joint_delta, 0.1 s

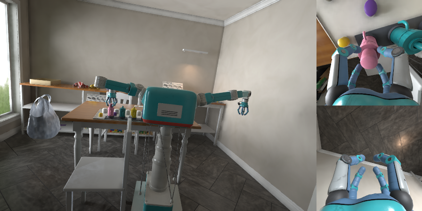R joints 67 98 -77 35 110 -93 -28, 306 -802 193, -1 1 -100, 95 -32 -1, 31, tips 0 -22 123, 22 0 123, 0 22 123, -22 0 123. L joints 115 130 -118 121 -84 84 -42, 263 550 142, 0 0 -100, 61 -79 0, 53, tips 0 33 122, 32 0 122, 0 -34 122, -33 0 123. Torso joints 357. Base. Camera -1401 133 509, 98 -3 -19, -1 -99 12

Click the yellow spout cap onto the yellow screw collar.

Rm500499500r501500500 L500500500500500500500503t500502501i502500501m500499501r498500501 B500500500
